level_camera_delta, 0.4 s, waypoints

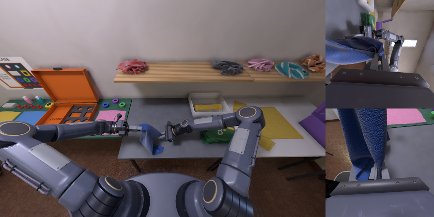R -26 711 366, -80 60 -2, -3 0 100, 9. L -133 557 338, 99 10 -1, 10 -99 -9, 8. Base. Head 0 48. Camera 774, 0 74 67, 100 0 0

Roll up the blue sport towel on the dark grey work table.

R548465491501500472498 L500500500500500500497 B500500500 E501500
